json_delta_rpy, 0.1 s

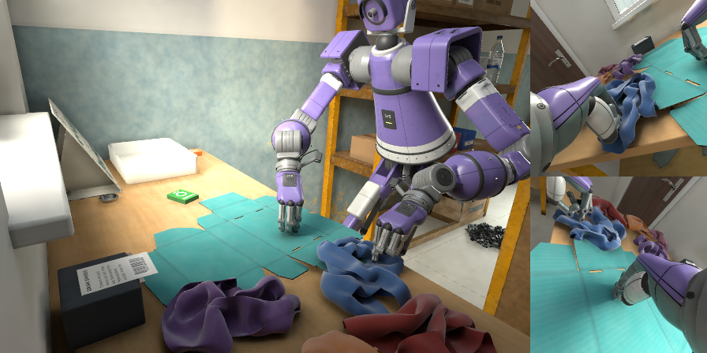R 560 145 756, 2 3 -100, 58 82 4, 0, tips 13 47 122, 21 49 125, 4 49 124, -13 51 122. L 494 351 757, 35 -3 -94, -92 -19 -34, 0, tips 21 -44 80, 17 -46 124, 6 -43 74, -10 -40 66. Base. Camera 1047 737 1155, -53 -78 -33, -83 55 2

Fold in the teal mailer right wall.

{"left": {"position": {"x": -0.1, "y": 0.0, "z": -1.5}}}
